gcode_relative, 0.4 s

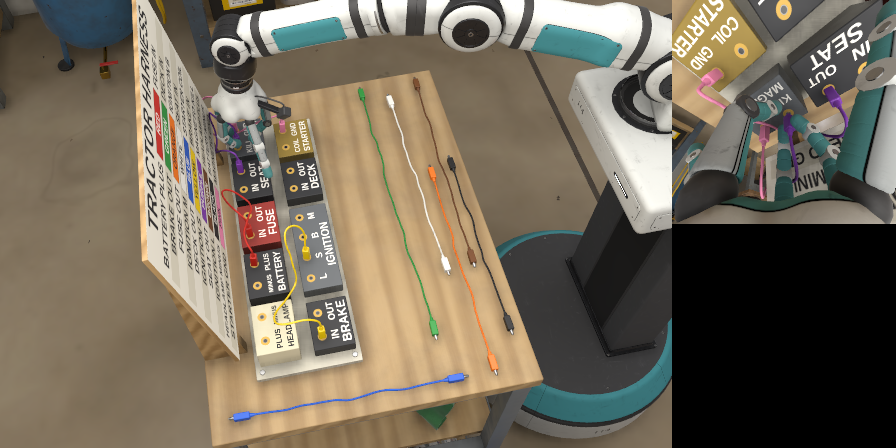R 801 -203 94, 9 0 -100, 100 1 9, 20, tips 0 -18 147, 113 -37 129, 10 12 146, -12 17 148, -113 -36 129. Base. Camera 731 747 1171, -6 -55 -84, -98 18 -5

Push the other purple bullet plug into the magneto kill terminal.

G91 G1 X0.3 Y0.4 Z-1.8 A0.0 B0.0 C0.0 S5.1
M100 (middle) -0.1 3.0 1.2
M100 (ring) 0.1 -1.1 -0.2
